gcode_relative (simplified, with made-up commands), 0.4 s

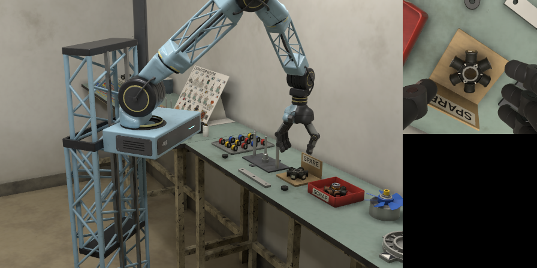R 509 412 144, 0 0 -100, -99 14 0, 76, tips 0 -51 176, 30 48 178, 0 49 178, -30 48 178. Base. Camera 969 -1486 793, -40 87 -30, 91 42 -1

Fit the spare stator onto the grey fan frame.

G91 G1 X-0.1 Y7.7 Z-10.2 A0.0 B0.0 C0.0 S78.9
M100 (thumb) 0.0 -2.3 -0.5
M100 (index) 0.0 2.0 0.0
M100 (middle) 0.0 2.5 0.0
M100 (ring) 0.0 2.0 0.0
